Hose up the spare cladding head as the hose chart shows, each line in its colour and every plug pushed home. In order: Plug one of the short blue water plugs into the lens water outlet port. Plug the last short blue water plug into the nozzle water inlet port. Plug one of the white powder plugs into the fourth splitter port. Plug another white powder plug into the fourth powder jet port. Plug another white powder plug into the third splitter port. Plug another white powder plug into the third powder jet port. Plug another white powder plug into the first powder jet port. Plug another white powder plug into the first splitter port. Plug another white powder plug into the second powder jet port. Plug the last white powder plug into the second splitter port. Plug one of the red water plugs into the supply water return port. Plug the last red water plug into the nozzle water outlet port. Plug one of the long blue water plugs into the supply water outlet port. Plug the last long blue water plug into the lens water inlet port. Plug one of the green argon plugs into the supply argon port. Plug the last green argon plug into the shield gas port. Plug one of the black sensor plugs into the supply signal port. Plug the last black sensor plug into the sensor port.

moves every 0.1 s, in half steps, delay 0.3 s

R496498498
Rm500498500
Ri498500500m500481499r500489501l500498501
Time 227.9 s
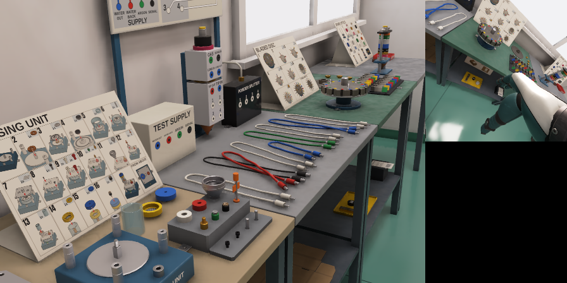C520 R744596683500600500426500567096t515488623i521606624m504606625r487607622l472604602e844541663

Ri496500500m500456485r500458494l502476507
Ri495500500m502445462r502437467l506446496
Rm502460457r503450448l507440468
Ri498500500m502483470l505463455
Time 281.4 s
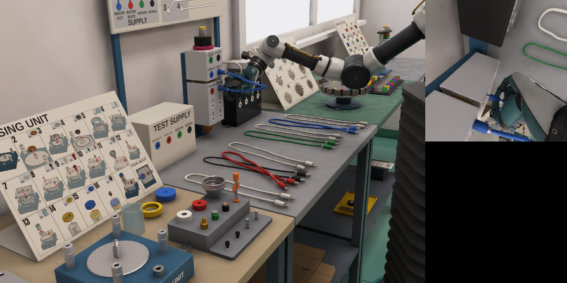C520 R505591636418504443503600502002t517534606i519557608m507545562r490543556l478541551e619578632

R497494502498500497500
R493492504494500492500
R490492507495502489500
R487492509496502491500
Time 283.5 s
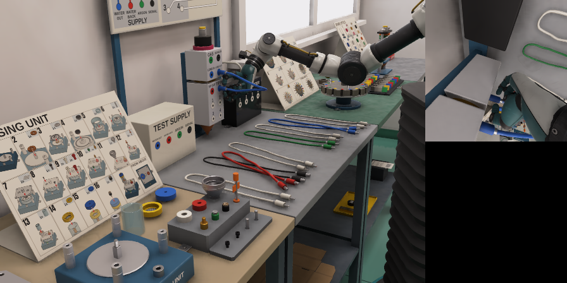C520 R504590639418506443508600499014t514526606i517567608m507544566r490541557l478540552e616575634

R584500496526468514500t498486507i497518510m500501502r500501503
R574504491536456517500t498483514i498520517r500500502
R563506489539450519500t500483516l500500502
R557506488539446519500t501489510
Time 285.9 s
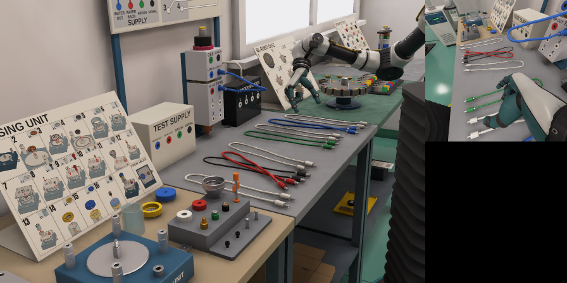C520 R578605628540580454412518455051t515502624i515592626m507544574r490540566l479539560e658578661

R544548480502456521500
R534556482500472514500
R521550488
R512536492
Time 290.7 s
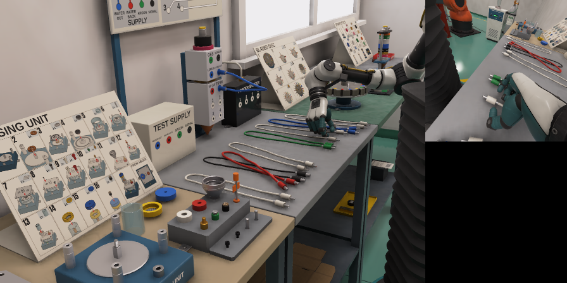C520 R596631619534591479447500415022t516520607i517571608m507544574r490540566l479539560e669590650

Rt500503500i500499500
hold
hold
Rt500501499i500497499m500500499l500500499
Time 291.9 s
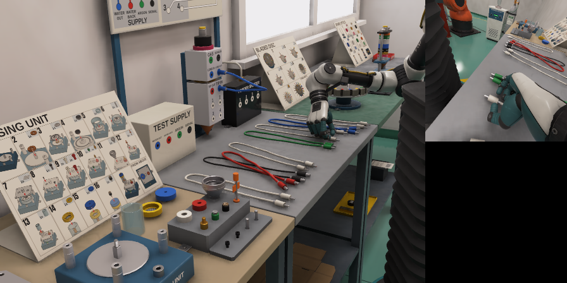C520 R597634619534591479447500415012t518528606i518566607m506544574r490540566l478539560e670591649

hold
hold
R500500500
R500502500
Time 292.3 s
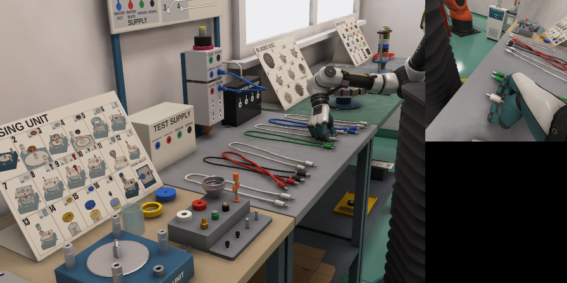C520 R598637618534591479447500415013t517527607i518566607m506544574r490540566l478539559e671592647

hold
Rt499500500
hold
hold
R501498497t499503500i500497500
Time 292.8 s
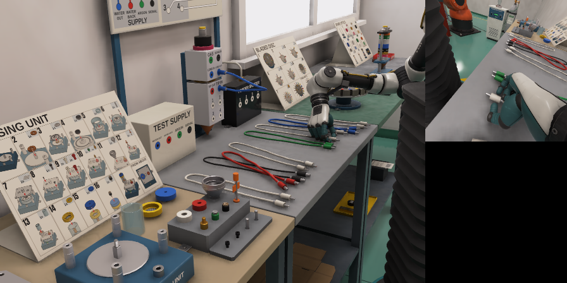C520 R598637618534591479447500415013t518527606i518566607m506544574r490540566l478539559e671592647

R499496498t499505500i500496500
Ri501496500
R501496497i500496500
Rt500502500i500496500
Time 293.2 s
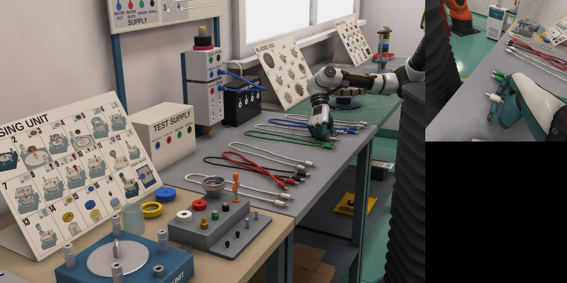C520 R598637618534591479447500415012t518528606i518566607m506544574r490540566l478539559e671592647

Ri500496500
R500498500t500498500i500499500
Rt501507496i501492496m500500498r500500499l501500499
Rt502517491i503485490m500500497r500500497l501500497
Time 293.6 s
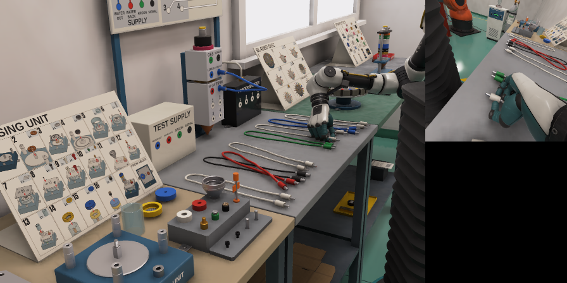C520 R597637618534591479447500415005t517533606i518561608m506544574r490540566l478539559e671592647

Rt503522487i504481486m500500497
Ri504482487m500500497r500500497l501500497
Rt503522487i503479486m500500497r500500497
R501492497t504522487m500500497l500500498
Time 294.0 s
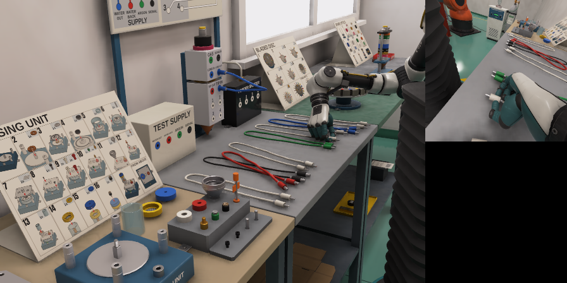C520 R597637618534591479447500415002t517534605i519558607m506544573r490540565l479539558e671592647

R500468500m500500497r500500497l500500498
R499440506m500500497l500500498
R487424513506512498500m500500497r500501497l500501498
R474424522514530496500
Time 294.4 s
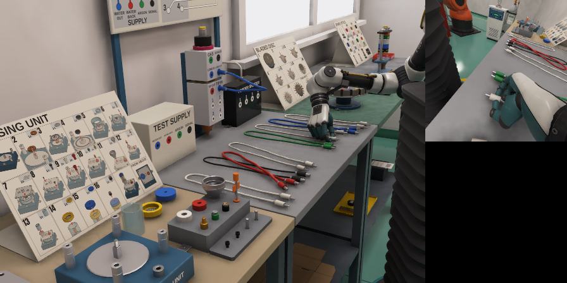C520 R597636618534591479447500415001t517535606i519558607m507544569r490540561l479539555e671592647

R460444534520546494500m500500497l500501499
R452464544524556493500m500501498r499501499l500501499
R451480549523560494500
R451484552520564494500
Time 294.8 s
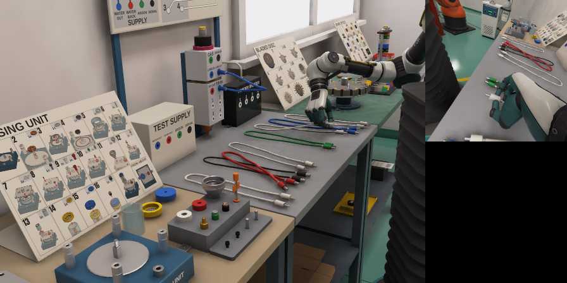C520 R595622622534592480439505421001t517535606i519558608m507544565r491541558l479540552e670584657

R455488554517568496500r500501499l500501499
R460492556514568496500
R466494557511568495500
R469494557507570496500
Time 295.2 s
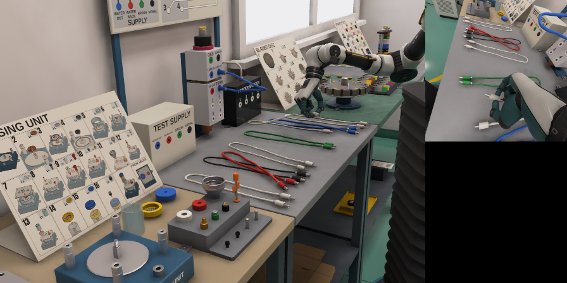C520 R584617633530594481412519457001t517535606i519558608m507545563r490541557l478541552e669581660

R473498557505570497500
R476498554505570497500
R481500554502570496500
R485500553499570496500
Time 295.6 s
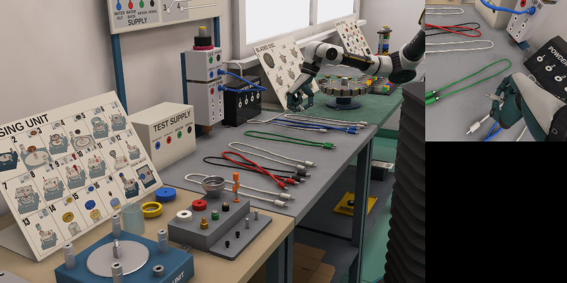C520 R575616645521594474403524509002t517535606i519558608m507545563r490542556l478542551e668581660

R488502554499572498500
R487502552498572501500
R488502551498572501500
R490500550497572502500
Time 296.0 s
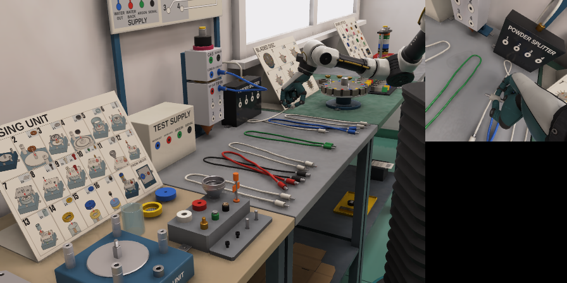C520 R570616657508594466422527556002t517535606i519558608m507545563r490542556l478542551e665584657

R493500548498572504500
R495500549499570506500
R493500548497572507500
R493500548498572508500
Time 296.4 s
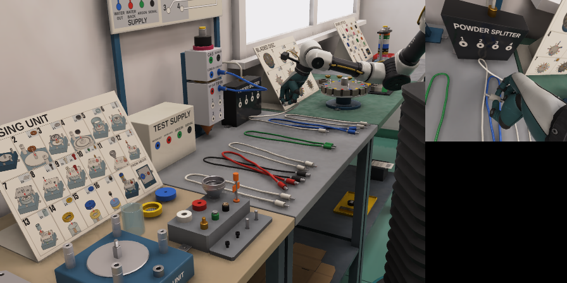C520 R567617669488593465462528588002t517535606i519558608m507545563r490542556l478542551e661586653

R491500547501570509500
R488498547502568511500
R482496546502560511500
R477498542503548508500
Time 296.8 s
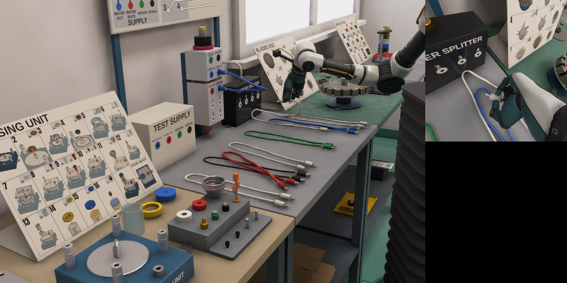C520 R564617681467591475511530595002t517535606i519558608m507545563r490542556l478542551e654588650

R473498528502524503500
R475496517
R487494506
hold
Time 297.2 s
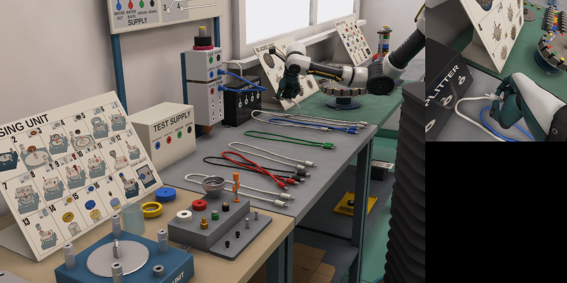C520 R560618692453588494549531581002t517535606i519558608m507545563r490542556l478542551e643587645

R502496499
hold
hold
R486498507497502495500
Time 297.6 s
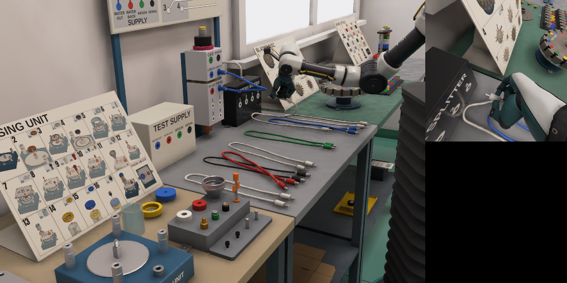C520 R556617694453588496551531580002t517535606i519558608m507545563r490542556l478542551e638586644

R470498516495504489500
R465496516
R471494514499500498500
R480494513500500500500
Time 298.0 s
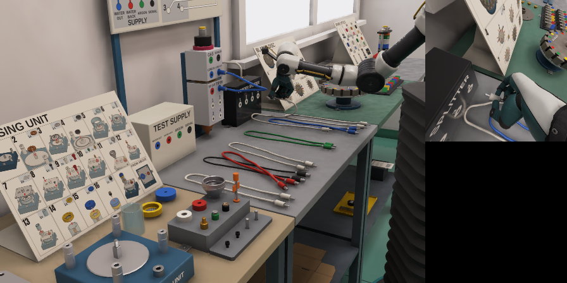C520 R554618696455589495553531579002t517535606i519558608m507545563r490542556l478542551e636584643

R487494509
R491494504
R492494503
R493496504
